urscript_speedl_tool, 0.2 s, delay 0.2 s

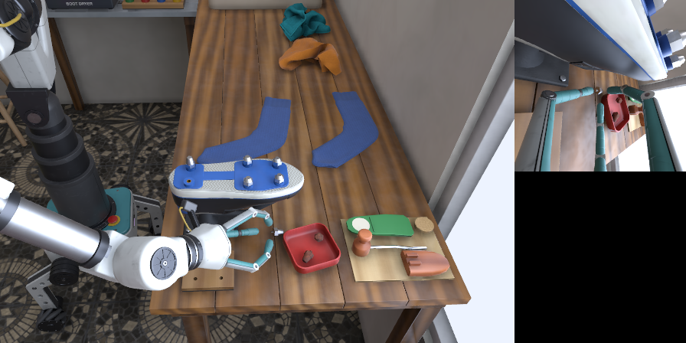R 20 670 510, 61 52 59, 79 -43 -43, 32, tips 0 -22 200, 20 11 200, -20 12 200. Base. Camera 710, 1 70 72, 100 -1 0

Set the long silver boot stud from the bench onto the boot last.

speedl(in_tool([-0.001, 0.001, 0.075, 0.03, 0.02, -0.01]), a=5)
rq_move(208)
set_thumb([0.000, 0.000, 0.000])
set_index([0.000, 0.000, 0.000])
set_middle([0.000, 0.000, 0.000])
set_base([0.000, 0.000, 0.00])
